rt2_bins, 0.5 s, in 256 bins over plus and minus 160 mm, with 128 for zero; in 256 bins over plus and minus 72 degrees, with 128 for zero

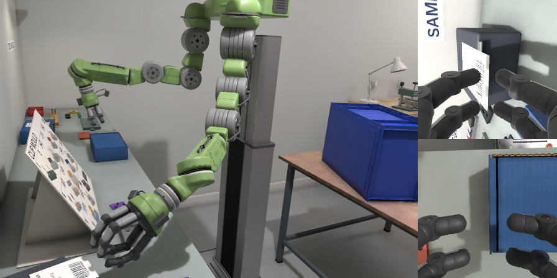R 505 -289 105, -26 0 -96, 0 100 0, 34, tips 18 -25 131, 18 25 130, -18 25 131, -18 -25 131. L 612 659 90, 86 23 -46, -45 -12 -89, 14, tips 19 15 146, 18 -15 146, -18 -15 146, -18 15 146. Base. Camera 677 1243 505, -41 -86 -29, -91 42 5

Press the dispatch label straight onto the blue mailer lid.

0 128 128 128 128 128 128 185 128 128 128 128 128 128 128 128 128 128 128 128 148 135 123 131 120 129 230 128 129 130 128 124 130 128 125 130 128 131 130 128 128 128
